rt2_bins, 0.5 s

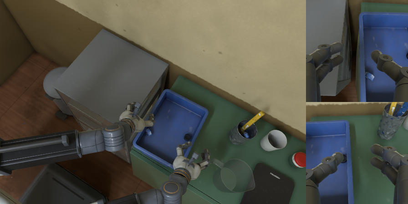R 612 -507 115, 83 -5 -55, -3 -100 5, 44, tips 0 -31 145, 12 30 147, -12 30 146. L 635 -264 112, 72 0 -69, -1 -100 0, 45, tips 0 32 146, 12 -30 147, -12 -30 147. Camera 334 -431 1006, 37 16 -92, 52 -86 5

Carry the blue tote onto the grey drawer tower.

0 157 144 102 137 140 140 165 128 128 128 128 128 128 128 128 128 134 114 106 128 129 137 165 128 128 128 128 128 128 128 128 128
